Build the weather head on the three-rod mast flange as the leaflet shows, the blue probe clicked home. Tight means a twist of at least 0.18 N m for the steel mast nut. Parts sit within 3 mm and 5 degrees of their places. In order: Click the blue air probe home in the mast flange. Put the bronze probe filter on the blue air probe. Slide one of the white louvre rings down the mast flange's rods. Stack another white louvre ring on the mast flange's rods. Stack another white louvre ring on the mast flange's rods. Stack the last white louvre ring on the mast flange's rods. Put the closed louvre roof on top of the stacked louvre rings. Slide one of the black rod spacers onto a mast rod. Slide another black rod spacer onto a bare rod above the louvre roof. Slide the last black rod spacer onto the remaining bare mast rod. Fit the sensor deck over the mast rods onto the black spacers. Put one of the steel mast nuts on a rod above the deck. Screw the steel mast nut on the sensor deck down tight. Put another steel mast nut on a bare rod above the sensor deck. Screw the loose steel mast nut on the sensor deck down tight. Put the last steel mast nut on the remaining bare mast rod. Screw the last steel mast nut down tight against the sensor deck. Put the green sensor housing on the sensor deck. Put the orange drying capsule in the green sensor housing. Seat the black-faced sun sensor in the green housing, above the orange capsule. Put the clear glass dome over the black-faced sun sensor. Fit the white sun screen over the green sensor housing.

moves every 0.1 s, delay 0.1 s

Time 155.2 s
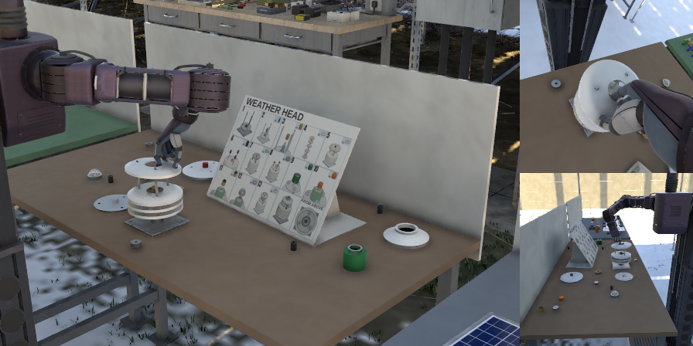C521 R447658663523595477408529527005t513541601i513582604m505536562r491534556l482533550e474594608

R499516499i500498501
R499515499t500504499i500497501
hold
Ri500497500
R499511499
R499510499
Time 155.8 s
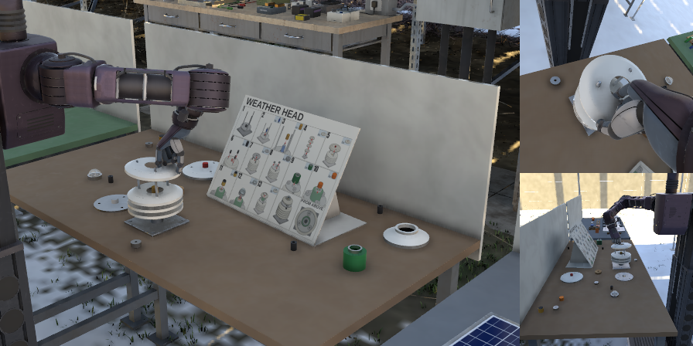C521 R447661664523594477408529527012t513533603i513580605m505536562r491534556l482533550e474595609

R499508499499500499500
R499505499499500498500
R499502500499500497500
R499500500499500496500
R499498500499500496500
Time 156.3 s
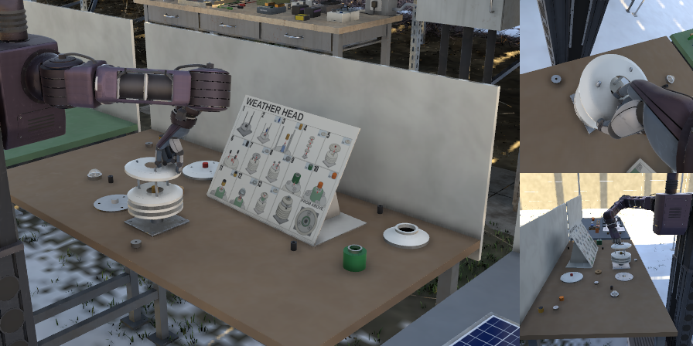C521 R448660664527593476409533527011t513535603i513580605m505536562r491534556l482533550e474595609

R499496501500500496500t500505498i500497500e500494503
Rt500504499e500494502
R499498501t500502500
hold
hold
hold
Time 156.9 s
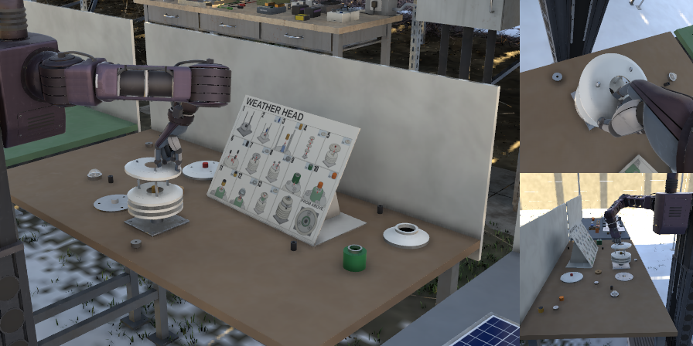C521 R448659664531592476411537527008t513537603i513580604m505536562r491534556l482533550e474593610

hold
R499499500500500498500
R498498500500500496500
R498497500500500495500
R498497501501500495500
R498497501501500495500t500502499
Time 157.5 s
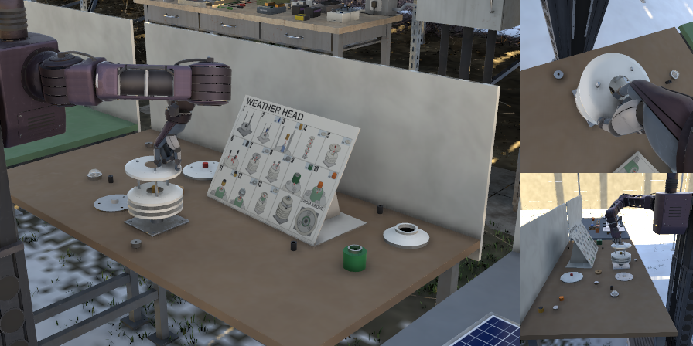C521 R448658664537590477413542527008t513537603i513580604m505536562r491534556l482533550e474592611

R499498500500500495500t500503499e500488504
R499499500
R499499501t500503499
hold
hold
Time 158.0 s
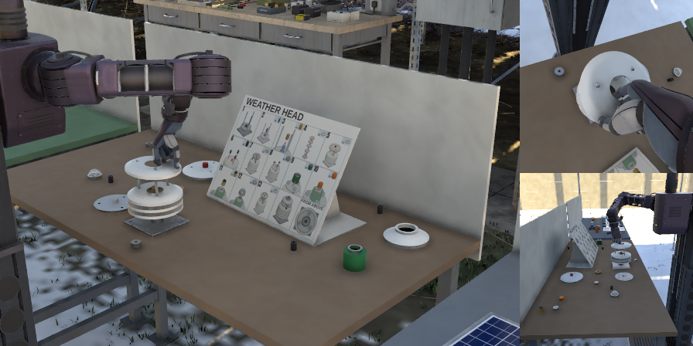C521 R448657664541588477416547527006t513539602i513579604m505536562r491534556l482533550e474589612

hold
R498499500500500497500
R498497500500499495500e500492504
R498496500499499494500
R498497501499500494500e500490509
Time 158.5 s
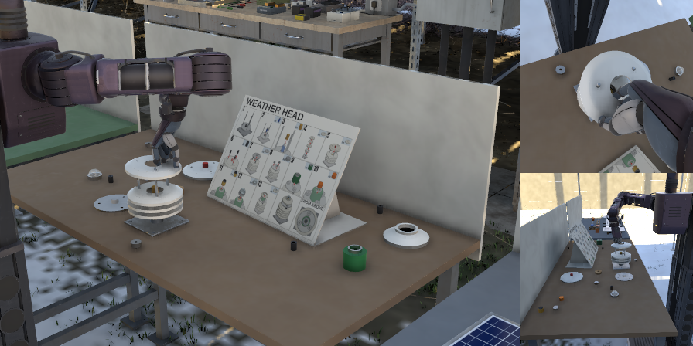C521 R448657664546586477418551526005t513540602i513579604m505536562r491534556l482533550e474588613

hold
R499499500
hold
hold
R498499501499499497500
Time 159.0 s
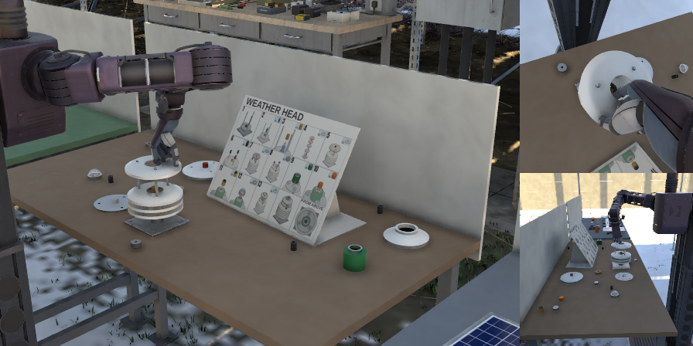C521 R447656664549584477420554526005t513540602i513579604m505536562r491534556l482533550e474585616

R497498501498499496500
R497498501498499497500
Rt500502499
Rt500503499
hold
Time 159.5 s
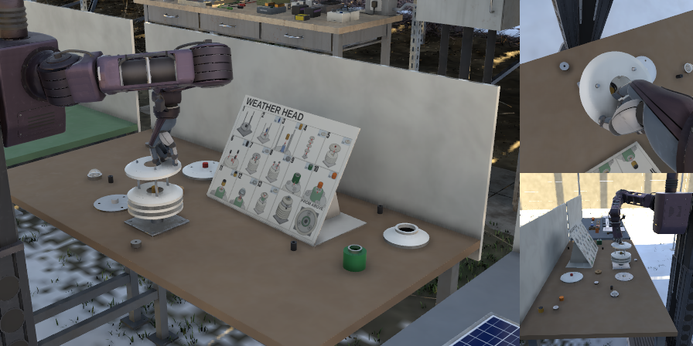C521 R447655664553581475422558524005t513540602i513579604m505536562r491534556l482533550e474584618

hold
R499503501499500501500
R499506501497500501500t500503499
R499510501e499500508
R499513501e499500507
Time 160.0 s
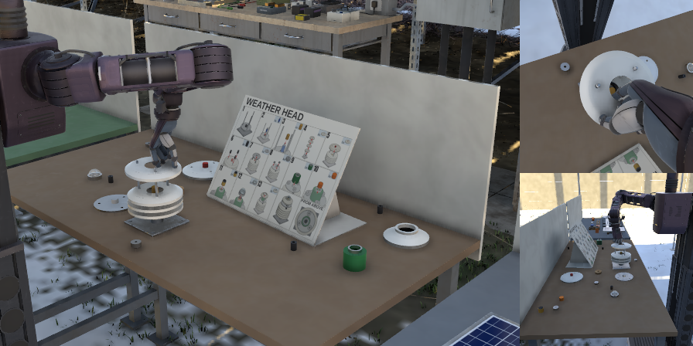C521 R447657664552581473421558522003t513542601i513578604m505536562r491534556l482533550e474585619

R499514500t500502499
R499514501
R499511502
R501510501t500504499m500501501
hold
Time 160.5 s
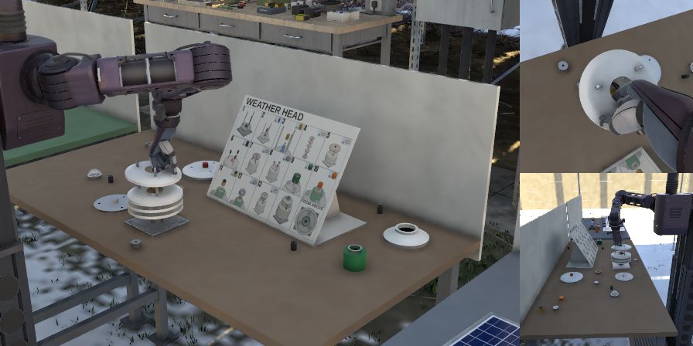C521 R446661664552582475421557523003t513540602i513577605m506534560r491533555l482532550e474586621

Rt500504499
R502508501
R501505501497500497500
R500502501497500495500
R500499501497500494500
R499496501497499495500
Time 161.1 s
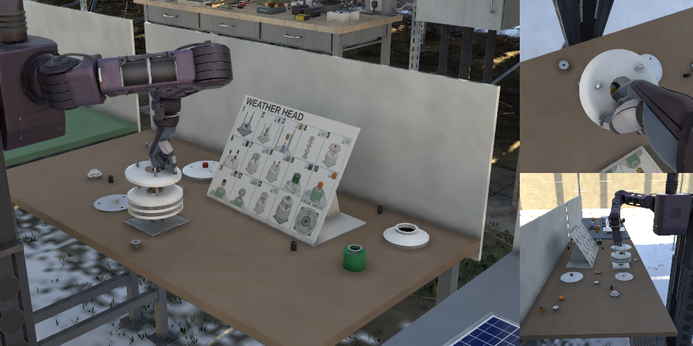C521 R446661664554580474423559522002t513541602i513577605m505535560r491534555l482532550e474586622

R499497502498499496500
R499498502499500498500t500502499
R499499501
hold
hold
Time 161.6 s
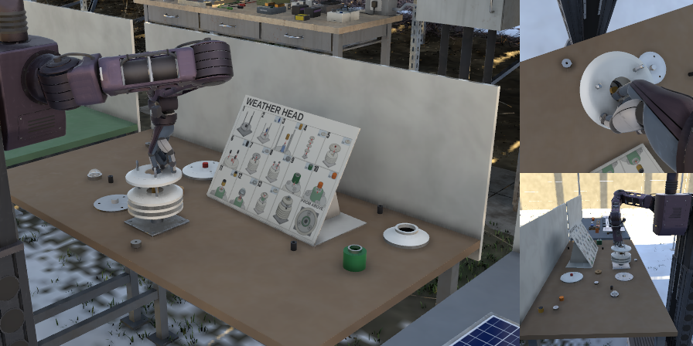C521 R446660664557577472425563520000t513544601i513578604m506536562r491534556l482533550e474584625

R498499502500500500500
hold
R498500502
hold
Ri500499500
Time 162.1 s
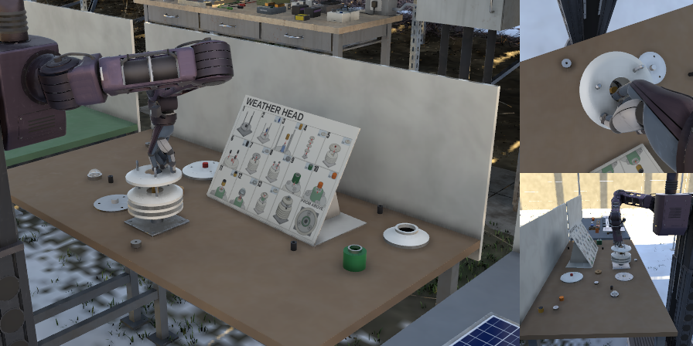C521 R446660664557577472425563520000t513545601i513578604m506536562r491534556l482533550e474584625

hold
R498500501500499500500
R498500501502499500500
R497500501503499500500
hold
hold
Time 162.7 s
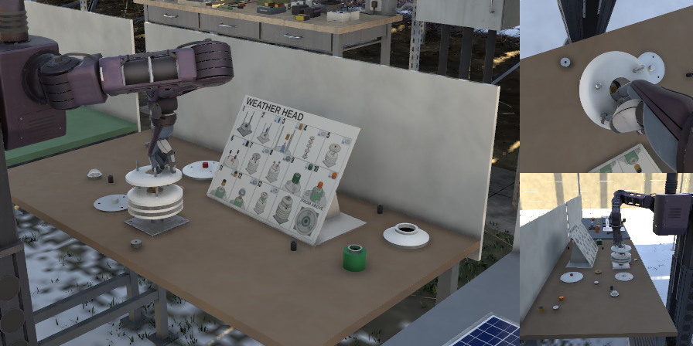C521 R446660664557578474425563521000t513545601i513578604m506536562r491534556l482532550e474585624

hold
R497500500502499501500
R496500499505499501500
hold
hold
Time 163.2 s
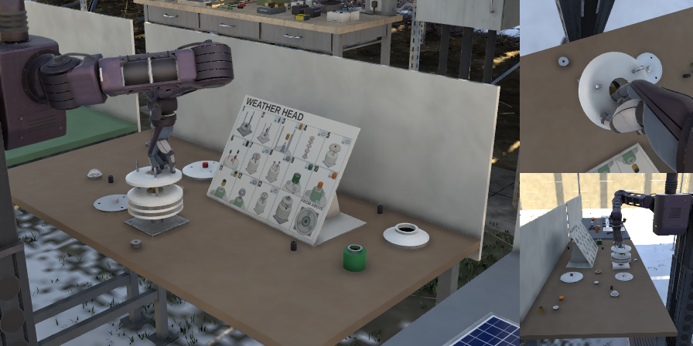C521 R446660664557579477424561522000t513545601i513578604m506536562r491534556l482532550e474585622

hold
hold
hold
R498501499502499501500
R498502498503499502500
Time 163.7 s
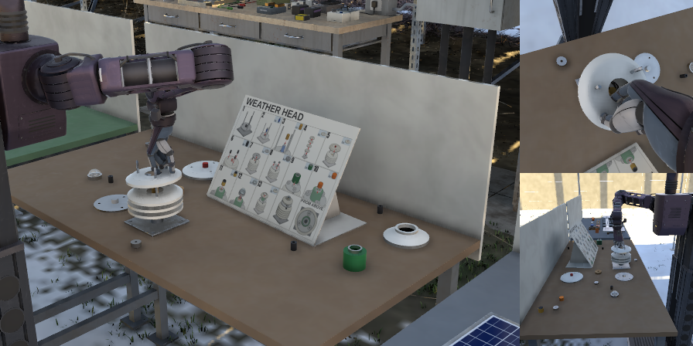C521 R446660664557580479424560524000t513545601i513578604m506536562r491534556l482532550e474585621

R498505498503500502500
R498508498502500502500
R498512498
R497515498
R497516498
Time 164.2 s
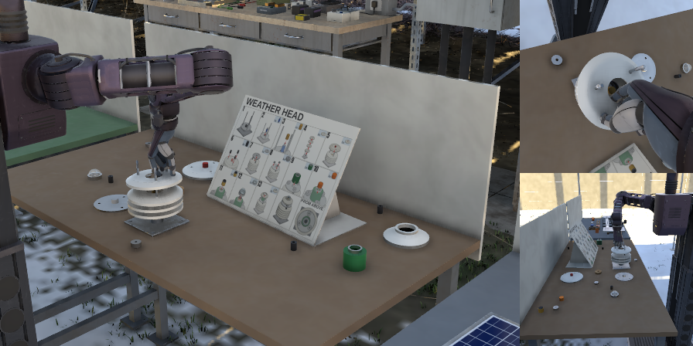C521 R446663664554583483422556528000t513545601i513578604m506536562r491534556l481532549e474588617

R497514498r500501501
R497509497
R498504497i500501500
Ri500503500
hold
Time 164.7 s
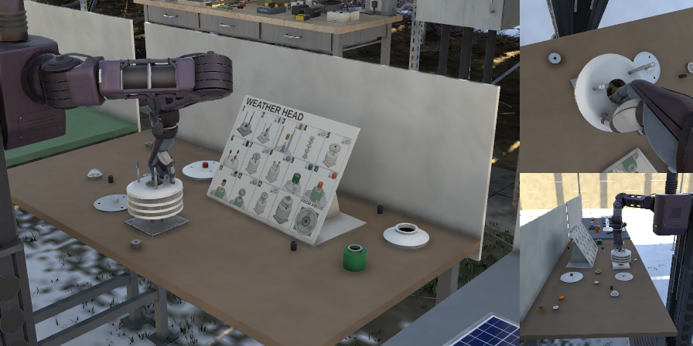C521 R445668665553583483422556528000t513545601i513575604m506536562r491534555l481532550e475590618

Rt498490503i500504500
Rt500493502
Rt500493501
Rt500493501
Rt499492501
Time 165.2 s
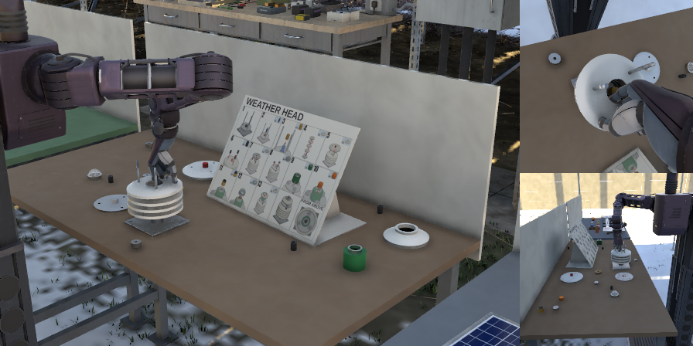C521 R445668665553583483422556528005t512538602i513575605m506536562r491534556l481532550e475590618

Rt498491501i499505499
Rt498491501l502500500
Rt498490501r500499500
Rt498490501
Rt499491500i500506499
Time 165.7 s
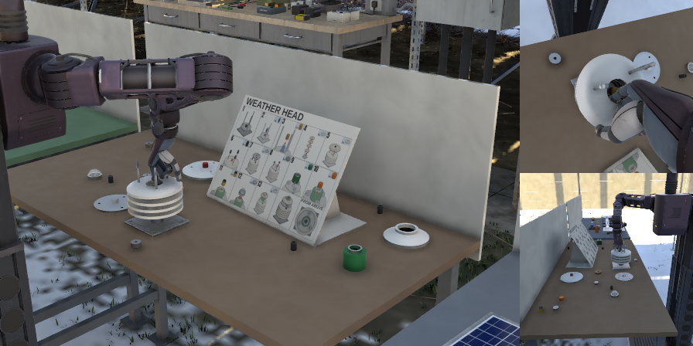C521 R446668665553583483422556528019t510524604i513576604m506536562r491533556l481532550e475590618

Rt499494500
hold
hold
R498493497
R498481497
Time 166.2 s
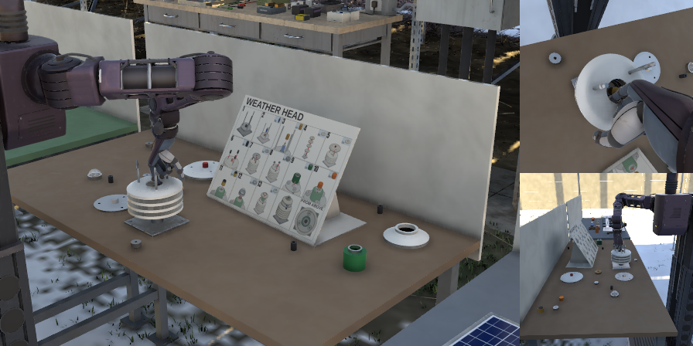C521 R446667664553583483422556527027t509517604i513577604m506536562r491533555l481532550e475590618

R497466498i500496501e498479493
R496456498i500493501e497473490
R497458499i500491501r500501500
R499469500i500497500
R500483501
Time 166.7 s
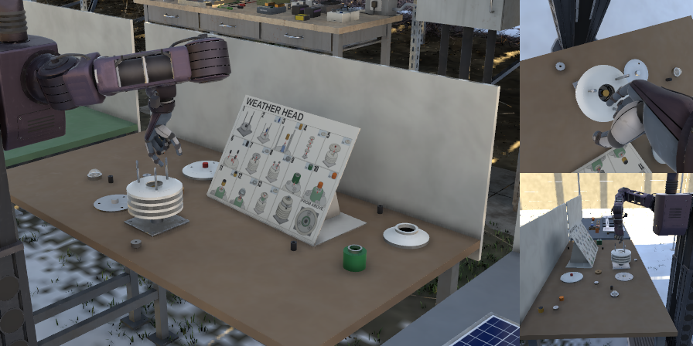C521 R445650664554582483422557527026t509517604i513576604m506536562r491533555l482532550e473581615

hold
hold
hold
R500495507501503501500t504501500i500489501m500501501
R501492515503507501500t504500500i500493501
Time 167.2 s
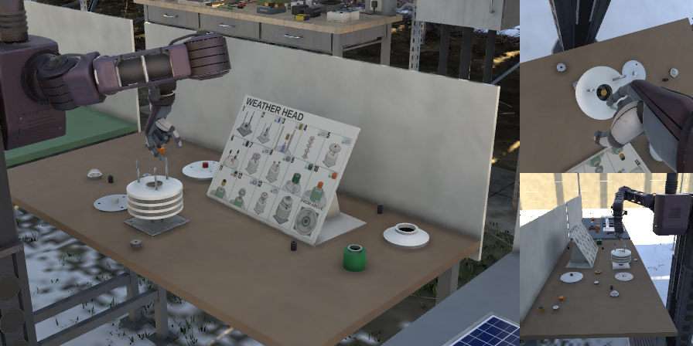C521 R445647664554582483422557527026t509517604i513576604m506536562r491534555l482532550e473579614

R503498526505512502500t504505499i501490501m500501499r500500499l500501499
R505508534507515502500t501501501i500494501m499500500r501500500l500501500
R506513538508517502500i500495501
R505514537508517503500i500495500m500500501r500500501l500500501
R505514537508518503500t500502500e500506521
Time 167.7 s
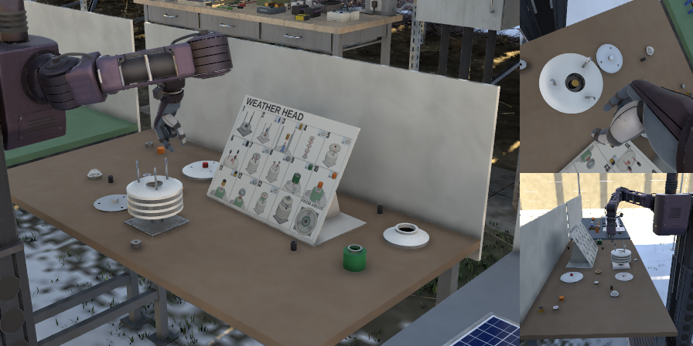C521 R448649679546586479430550551019t512519605i513564606m505537562r492534555l482533550e473580621

R505514538509518502500t500500499i500497500
R504514538509518502500
R504514537509517503500
R505514537509517503500t500499500
R505514537509518502500
